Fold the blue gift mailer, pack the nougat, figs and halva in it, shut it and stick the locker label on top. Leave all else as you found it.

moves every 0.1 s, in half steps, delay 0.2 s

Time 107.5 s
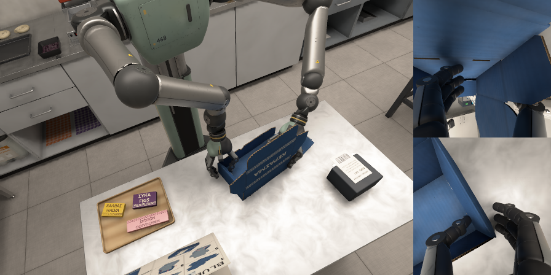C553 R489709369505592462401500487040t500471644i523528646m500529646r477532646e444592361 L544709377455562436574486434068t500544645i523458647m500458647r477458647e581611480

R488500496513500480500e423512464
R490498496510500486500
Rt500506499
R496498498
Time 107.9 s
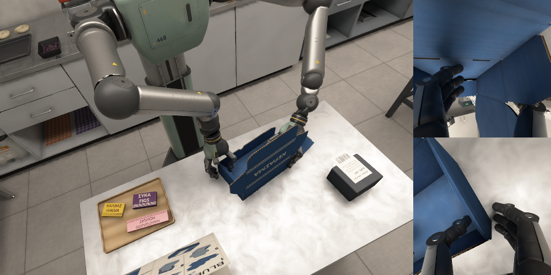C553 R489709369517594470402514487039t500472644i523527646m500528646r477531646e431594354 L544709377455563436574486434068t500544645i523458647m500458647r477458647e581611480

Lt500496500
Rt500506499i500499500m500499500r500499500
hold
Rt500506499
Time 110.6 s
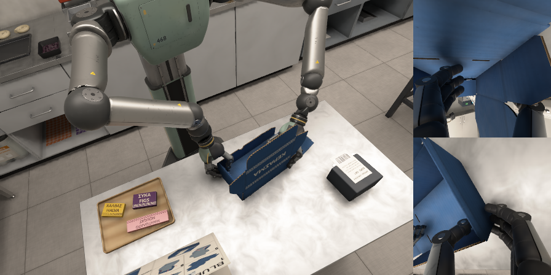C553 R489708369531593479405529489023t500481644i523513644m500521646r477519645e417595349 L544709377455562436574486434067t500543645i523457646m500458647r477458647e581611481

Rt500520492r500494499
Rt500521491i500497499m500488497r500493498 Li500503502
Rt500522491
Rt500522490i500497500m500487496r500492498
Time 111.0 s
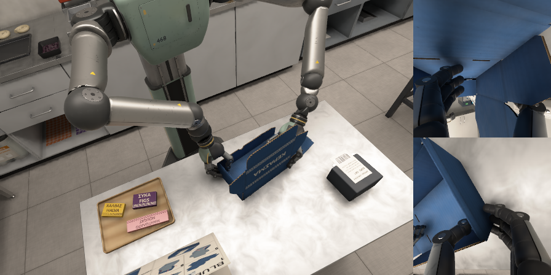C553 R489708369530593480405529489021t500481644i523511643m500520646r477518645e417595349 L544709377455562436574486434068t500544645i523458646m500458647r477458647e581611480

Rt500522490i500498500
Rt500522490m500486496r500491498
hold
hold
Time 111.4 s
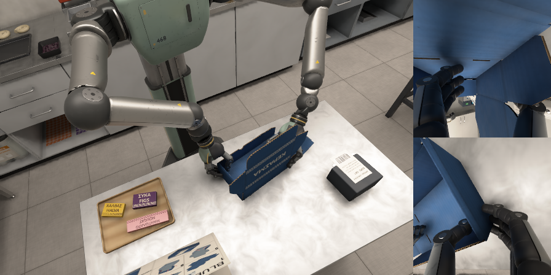C553 R489708369530593480405529489019t500483644i523508643m500520646r477518645e417595349 L544709377455562436574486434068t500544645i523458647m500458647r477458647e581611480

hold
Li500502501
hold
hold
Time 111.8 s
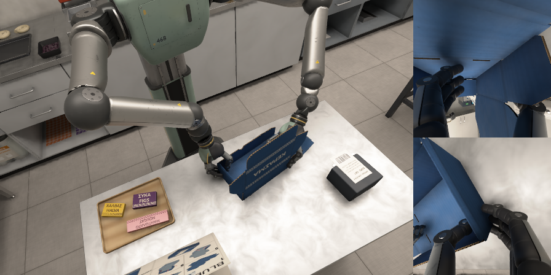C553 R488708369530593480405528489018t500483644i523508643m500519646r477517645e417595349 L544709377455562436574486434068t500544645i523458647m500458647r477458647e581611480

Lt500497500
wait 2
R494500498504502494500
R494500498506502490500e458518493
R494500498508500488500i500498499m500485495r500491497 Lt500496501
R494500498508500488500e448524495
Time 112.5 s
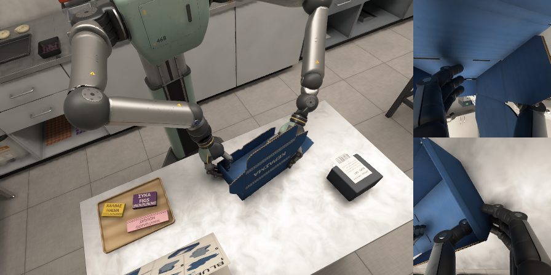C553 R489708369531593481405530489018t500483644i523508643m500520646r477517645e416595349 L544709377455562436574486434068t500544645i523458647m500458647r477458647e581611480

R494500498506502488500
R496498500506502488500 Lt500496500
hold
hold
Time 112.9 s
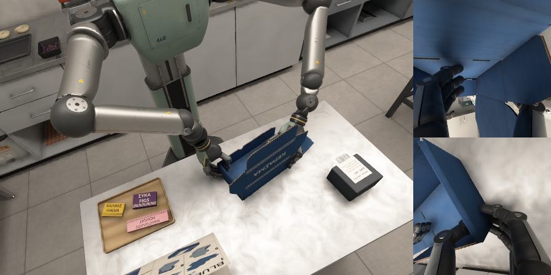C553 R488708369538591485408537490018t500483645i523506642m500519646r477517645e406599348 L544709377455562436574486434068t500544645i523458647m500458647r477458647e581611480

hold
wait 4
R496498498 Lt500496499
R492498496
R488496494
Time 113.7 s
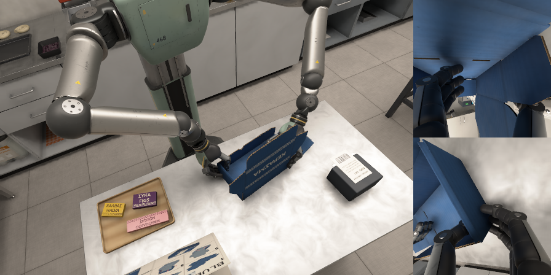C553 R488708369540591486408539490019t500483645i523506642m500519646r477517645e404599348 L544709377455562436574486434068t500544645i523458647m500458647r477458647e581611480

R488496492
R488496492502504498500
Lt500497500
R492496496
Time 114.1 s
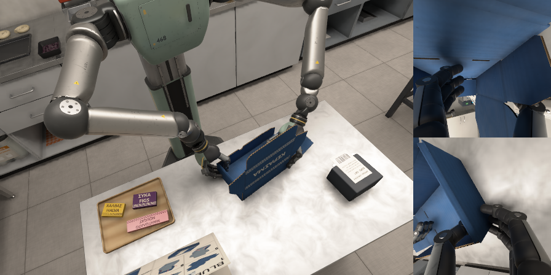C553 R487708368540591487409539491018t500482645i523506642m500519646r477516645e403599348 L543709377455562436574486434067t500543645i523457647m500458647r477458647e581611480

R492496496500502498500 Lt500498500
hold
Li500504500
hold
Lt500498500
hold
Lt500499500i500504501
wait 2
R494498496498502502500
R494498496494502506500
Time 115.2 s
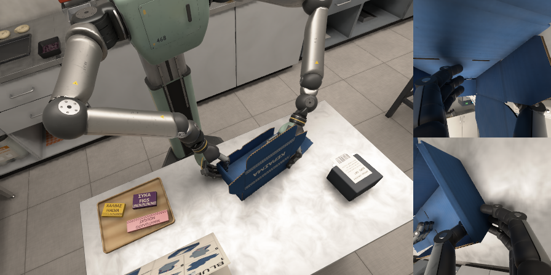C553 R487708368540591487409540491018t500482645i523506642m500518646r477515645e402599348 L543709377455562436574486434067t500543645i523457646m500458647r477458647e581611480

R494496496492502508500 Li500505501
R496498496492502508500
R496498496494502508500t500523489m500488496r500495498
R494498496494502510500
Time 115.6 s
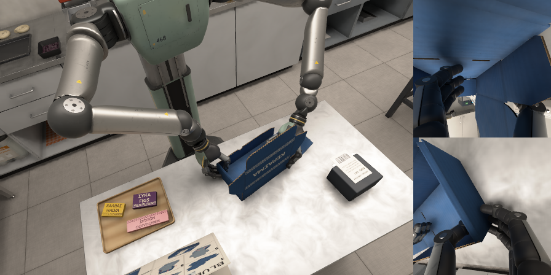C553 R487708368537592484407535490018t500483645i523506642m500518646r477515645e406598348 L543709377455562436574486434068t500544645i523457646m500458647r477458647e581611480

R494498496492502510500m500487496r500494498
R494498498492502508500
R494498496494502506500t500522490i500499500m500486495 Lt500498501i500505501
hold
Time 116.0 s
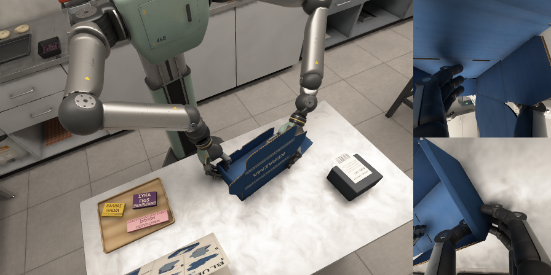C553 R487708368530593480405529489016t500484644i523506642m500518646r477515645e413598349 L543709377455562436574486434068t500544645i523458646m500458647r477458647e581611480

hold
Ri500498500m500484495r500493498 Lt500498500
hold
hold
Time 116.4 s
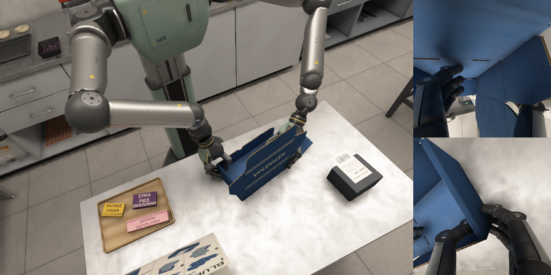C553 R488708368528594478404526489015t500485644i523506643m500518646r477514645e416597349 L543709377455562436574486434068t500544645i523458647m500458647r477458647e581611480

hold
L502518506500496494500t500500499i500503501m500497500r500497500
L502514504500492494500i500502501
L500512502498492494500t500504500i500499501m500495500r500495500
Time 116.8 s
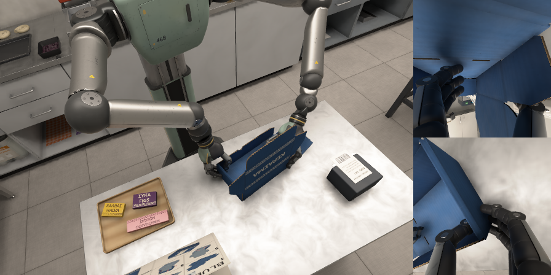C553 R487708368528594478404526489015t500485645i523506643m500518647r477514645e416597349 L543709377455562436574486434068t500544645i523458647m500458647r477458647e581611480

L502506502498492494500t500501500i500500501m500498500r500499500
Rt500522490i500498499m500483493r500493497 L516488508498492494500t500504500i500497501m500497500r500497500
L532466515t500501500i500499501m500499500r500500499
R498500502 L545452523496498498500i500499500m500501500r500500499
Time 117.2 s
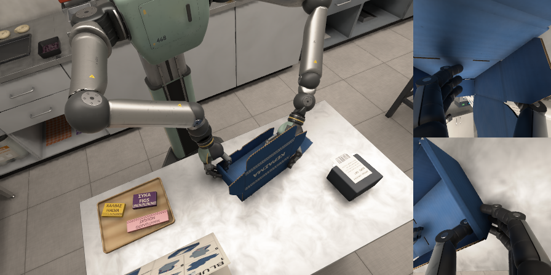C553 R487708368528594478404526489015t500485645i523506643m500518647r477514645e416597349 L543709377459563434577486438075t500547645i523457647m500455647r477455647e581611482

R500500506 L547454531496498498500t500498500i500501499r500502500e509472544
R502498506t500517492m500483494r500493498 L533462535496496498500i500499499m500501500e507476542
R504500504t500515493m500484494r500495498 L515472534496496500500t500492500i500502499m500503500r500504501e505482540
Rt500513495i500499500m500485495r500496499 L493484536496494500500t500498500
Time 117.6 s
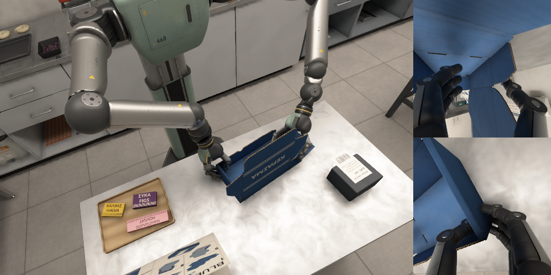C553 R487708368527594478404525489013t500487644i523506643m500518646r477514645e416597349 L552701382462563432579484441076t500548645i523456647m500455647r477455646e583606491

Rt500514494i500498500 L475488535498494502500t500495500i500505500m500505500r500505500
Rt500516493i500497499m500484494r500495499 L465488527502492508500t500496500i500505500m500505500r500505500
Rt500513494i500498499m500485494r500497499 L466486513506492512500t500495500i500505500m500505500r500505500
L468486501512490518500t500495500i500505500m500505500r500505500
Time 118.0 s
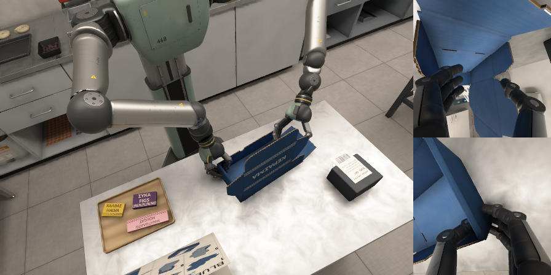C553 R488708369527594478404525489013t500487645i523507643m500518647r477514645e417597349 L552697389464561429581483444069t500544645i523458647m500457647r477458647e584604500

L470484489517488522500t500495500i500505500m500505500r500505500
L470484483519488526500t500495500i500505500m500505500r500505500
Rt500515493i500497499m500484494r500496499 L469482481521486525500t500495500i500505500m500505500r500505500
Rt500514494i500498500m500485495 L469482481521486525500t500495500i500505500m500505500r500505500
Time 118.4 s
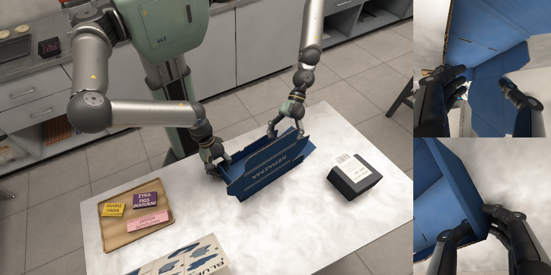C553 R488708369527594478404525489013t500487645i523507643m500518646r477513645e417597349 L546694390462562431587498451058t500539645i523463647m500463647r477464647e584603501

Rt500515493i500497499m500484494 L469480481519486526500t500495500i500505500m500505500r500505500
Rt500514494i500498499m500485494 L469482479519488526500t500495500i500505500m500505500r500505500
Rt500515493i500497499m500484494 L469482481521488527500t500495500i500505500m500505500r500505500e499494464
Rt500513494i500498499m500485494r500497499 L469482481519486526500t500495500i500505500m500505500r500505500
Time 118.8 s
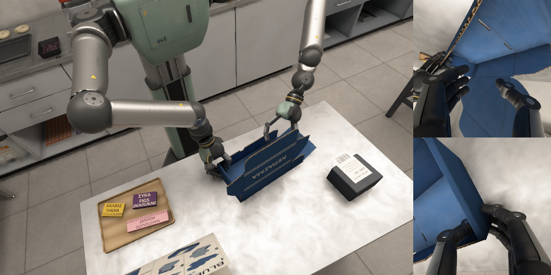C553 R488708369527594478404525489013t500487645i523506643m500518646r477513645e417597349 L540691385457563435590521462048t500534645i523469647m500468647r477469647e584603496

Rt500515493i500497499m500484494r500496499 L469484479519486526500t500495500i500505500m500505500r500505500
Rt500514494i500498499m500485494r500497499 L467484477519488526500t500495500i500505500m500505500r500504500
Rt500513494 L465488475517490524500t500495500i500505500m500505500r500505500
Rt500515493i500497499m500484494r500496499 L459492471515492524500t500495500i500505500m500505500r500504500
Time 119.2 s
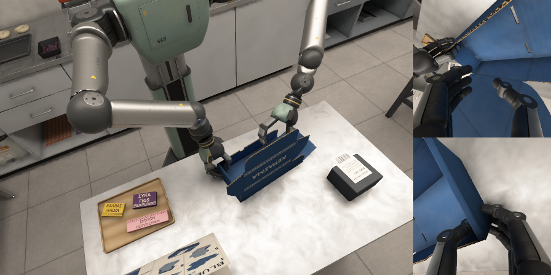C553 R488708369527594478404525489013t500487645i523506643m500518646r477513645e417597350 L533687381451563440586544476037t500528645i523474647m500474647r477475647e584602489

Rt500514494i500498499m500485494r500497499 L453496465511492522500t500497499i500502499m500502499r500502499
Rt500515493i500497499m500484494r500496499 L449500459507494520500t500490497i500505499m500505499r500506499
Rt500517492i500496498m500483493r500495498 L443506453504498518500t500497500i500503500m500503500r500503500
Rt500516493i500497499r500496499 L443510451502498516500t500497501i500504501m500504501r500504501e478524439
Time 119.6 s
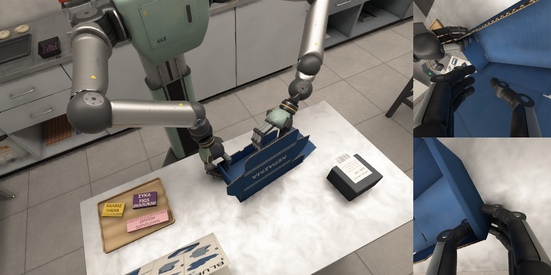C553 R488708369527594478404525489013t500487645i523506643m500518646r477513645e417597350 L525686374444560442579561487027t500523645i523480647m500479647r477480647e582605482

Rt500514494i500498499m500485494r500497499 L439510450502498516500t500498502i500504501m500504501r500504501e474528439
R498498502t500513495i500499500r500498500 L437510450502498516500t500497501i500505500m500505500r500505500e470536441
Rt500514494i500498499r500497499 L437512448502498516500t500495500i500506500m500506500r500506500e466540441
Rt500513495i500498500r500498500 L433518446502500514500t500494500i500505500m500506500e458542437
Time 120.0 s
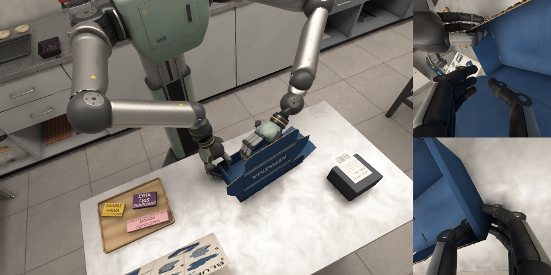C553 R488708369527594478404525489012t500487645i523506643m500517646r477513645e417597350 L513688363438554443570571490019t500519645i523483647m500483647r477484647e578611469

L433520448500500512500t500498499i500501499m500501499r500502499e456538441
L455512467t500493497i500504498m500503498r500504498
L484504490500498502500t500498500i500501500m500501500r500501500
Rt500513494i500498499 L500498502t500498500i500501500m500501500r500501500
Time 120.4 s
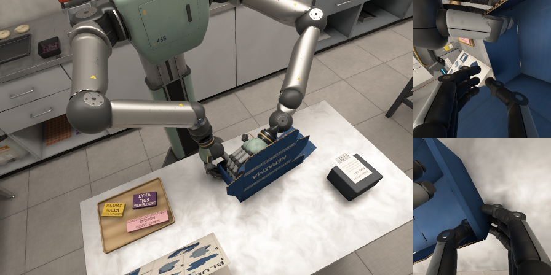C553 R488708369527594478404526489013t500487645i523506643m500518646r477513645e417597350 L499691351432547444562578491008t500514645i523489647m500489647r477489647e570619457

Rt500514494i500497499m500484494r500497499 Lt500495499i500502500m500502500r500502500
Lt500490496i500505498m500506498r500506498
Lt500491496m500505498r500505498
L498498500t500503502i500499501m500499501r500498501
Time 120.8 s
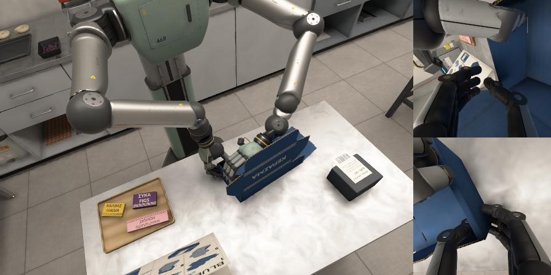C553 R488708369527594478404526489013t500487645i523506643m500517646r477513645e417597350 L497692350432547443561579492004t500511644i523490646m500490646r477490646e569620455

R496498500 L496498500
hold
R498498502 Lt500503501
Li500499500
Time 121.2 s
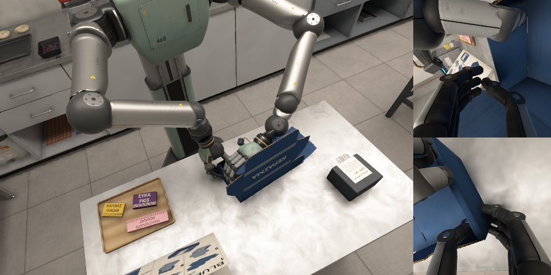C553 R488708369527594478404526489012t500487645i523506643m500517646r477513645e416597349 L496692349432547443561579492000t500509644i523492646m500491646r477492646e569620455

hold
R498498502500500498500
R498498502502500496500
R498498500502500494500
R498498500504500494500
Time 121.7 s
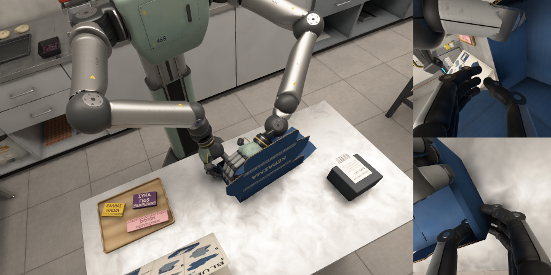C553 R488708369528593478404526489012t500487645i523506643m500517646r477513645e416597349 L496692349432547443561579492004t500512645i523490646m500490647r477490647e569620455

R498498500504500494500
R498498502504500492500
R498498502502500492500
R498498502502500494500
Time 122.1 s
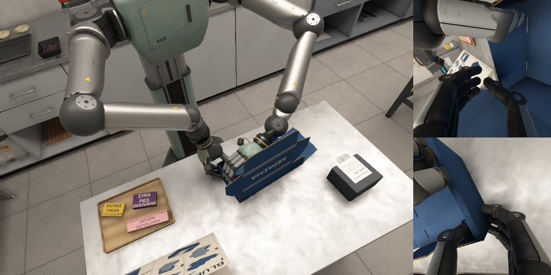C553 R488708368531593480405530490012t500487645i523506643m500517646r477513645e412598349 L496692349432547443561579492004t500512645i523490646m500490647r477490647e569620455

R498498500504500496500
hold
R500498502500500498500
Rr500498500
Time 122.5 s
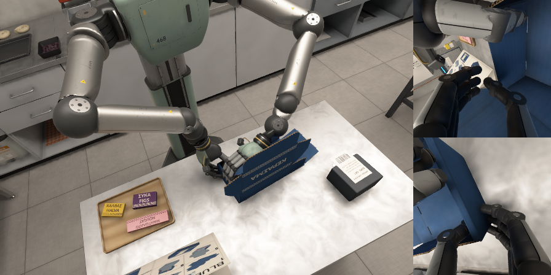C553 R487708368535592483406534491012t500487645i523505643m500517646r477513645e408599348 L496692349432547443561579492004t500512645i523490646m500490647r477490647e569620455

hold
hold
hold
L537496521502512500500
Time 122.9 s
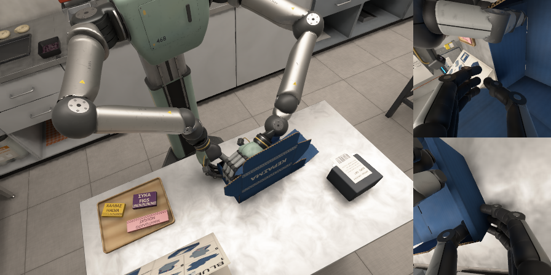C553 R487708368536592483407534491012t500487645i523505643m500516646r477512645e408599348 L496692349432547443561579492004t500512645i523490646m500490647r477490647e569620455

L571496540504518500500
L559506536516508502500
L525520527528496503500
L498524516534490503500
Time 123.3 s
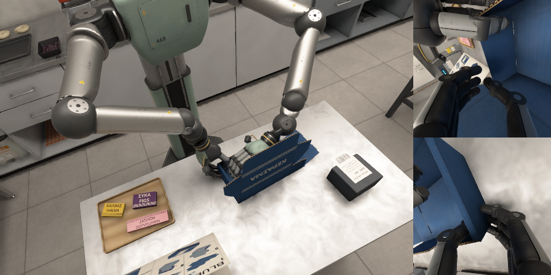C553 R487708368536592483407534491012t500487645i523505643m500516646r477512645e408599348 L503692353429547448560579489004t500512645i523490646m500490647r477490647e571618458

R496498500 L494526512534486503500
L492526512534486503500
L492530512534486503500
L488542508530486503500
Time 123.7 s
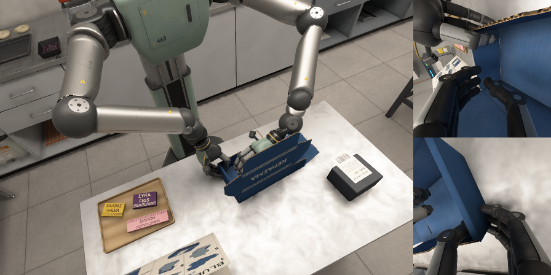C553 R488708368536592483407534491012t500487645i523505643m500516646r477512645e408599348 L506697358430556456558581511004t500512645i523490646m500490647r477490647e571617457

L482556504526490501500
L478550499516494500500e471520467
L478532491504498500500e475514473
L478514491
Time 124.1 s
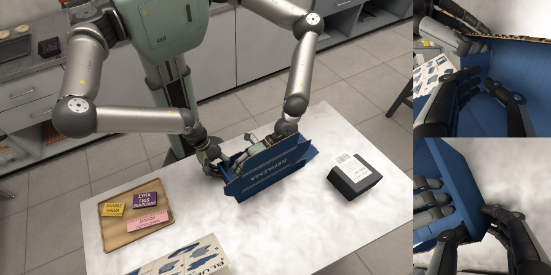C553 R487708368536592483407534491012t500487645i523505643m500516646r477512645e408599348 L504707360432564463553577535004t500512645i523490646m500490647r477490647e567620452

L478504493
L480498491
Rt500516493i500496498m500485494 L480500493
Rt500517492i500494497m500484494r500498499 L484500494i500497502
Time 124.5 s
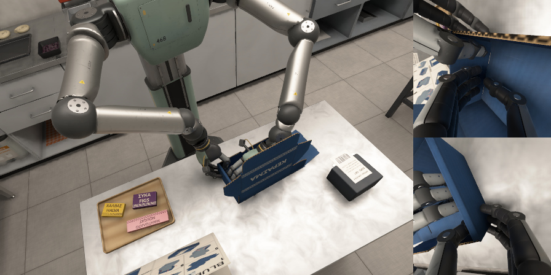C553 R487708368535592483407534491011t500487645i523505643m500516646r477512645e408599348 L499711357432564464553577537004t500512645i523491646m500490647r477490647e564622448

Rt500518491i500491496m500483493r500497499 Li500495502
Rt500518491i500489496m500482493r500496499 Li500494503
Li500493503
Rr500497499 Li500492504
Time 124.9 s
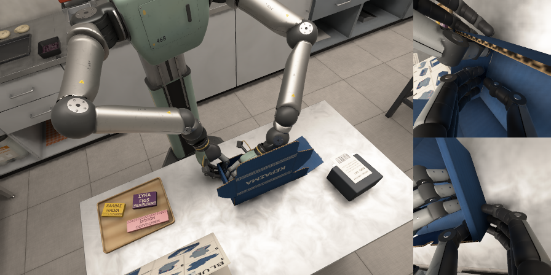C553 R487708368535592482406534491008t500489645i523507643m500516646r477511645e407599348 L497711356432564464553577537003t500512645i523494645m500491646r477490647e562623447

Ri500490496 Li500491504
Li500490504
Li500490504
L498494502i500489504
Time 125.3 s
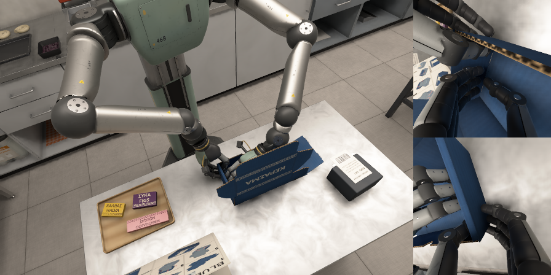C553 R487708368535592482406534491008t500490645i523507643m500515646r477510645e407599348 L497711356432564464553576537004t500512645i523494645m500490647r477490647e562623447

L518470508494502500500
L536444513488506498500i500488504
L534444507480512499500i500493502
Rt500516492i500493497m500484494r500498499 L516458500474516499500i500503499
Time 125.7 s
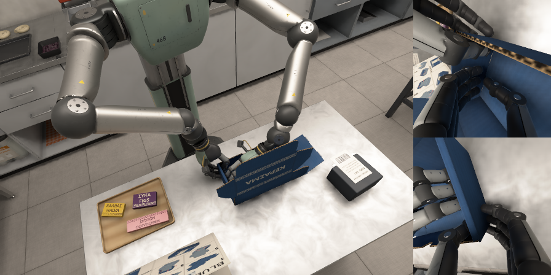C553 R487708368535592482407534491008t500489645i523506643m500515646r477510645e408599348 L499709357432564463553577535004t500512645i523489647m500490647r477490647e564622448

Rt500512495i500495498m500486495r500501500 L506470492470518499500i500507498
L506470490468518499500
L506470490468520499500i500504498
L502470490470518497500
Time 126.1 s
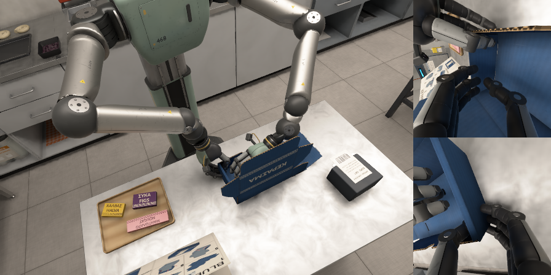C553 R487708369536592483407534491008t500489645i523506643m500515646r477511645e408599348 L504700356429558460557581515004t500512645i523486648m500490647r477490647e568618452

Rm500486495r500498499 L492470486470518497500
L478472483474516499500
L449484473484510500500e475504465
L429498470
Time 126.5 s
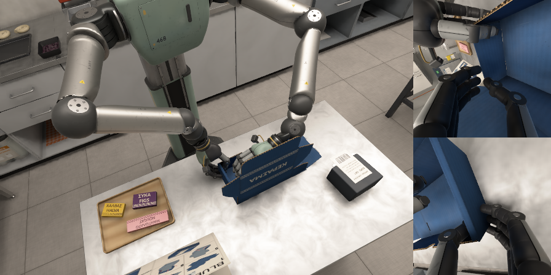C553 R487708368536592483407534491009t500489645i523505643m500515646r477511645e408599348 L504694353424550458559580488004t500512645i523490646m500490647r477490647e569617452

L443502479
hold
hold
hold
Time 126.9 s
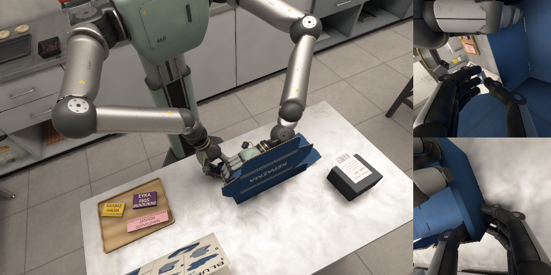C553 R487708368536592483407535491009t500489645i523505643m500515646r477510644e408599348 L493692348422547458558579480004t500512645i523490646m500490647r477490647e564618446

hold
L498514502500498500500
L496528502500496500500
L498528502
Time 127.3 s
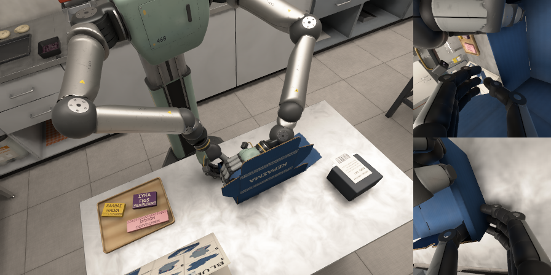C553 R487708368536592483407534491009t500489645i523505643m500515646r477510644e408599348 L493692348422547458558579480004t500512645i523490646m500490647r477490647e564618446

L502522504
R500498502498500504500r500501500 L502528506t500505502
R502498502494500510500t500514493i500493497m500485494r500499500 L502530508t500508503
R504498504494498514500t500514493i500493497m500485494r500499500 L500528508t500512505
